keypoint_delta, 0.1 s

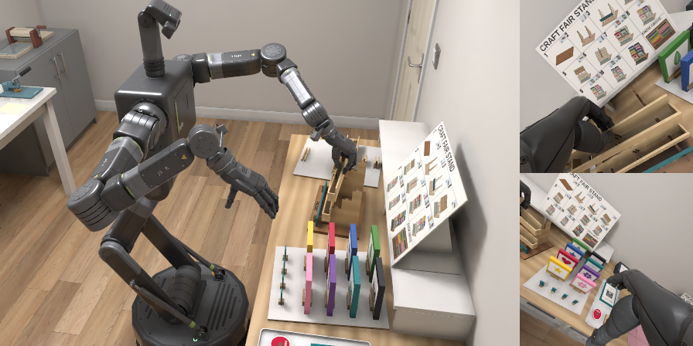R -31 767 955, 0 100 0, 99 0 -16, 96, tips 15 -12 123, 21 106 124, 4 106 125, -13 107 122, -28 104 102. L 276 937 1369, 3 100 -1, -96 3 26, 0, tips 15 -39 124, 24 -52 125, 6 -54 125, -10 -43 56, -22 -42 51. Base. Camera 1128, -1 57 82, 100 1 0

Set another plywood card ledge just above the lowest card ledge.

R500500500t500500500i500500500m500500500r500500500l500500500 L503505500499500500499500500t501488495i498507497m500506497r500501500l501501501 B500500500
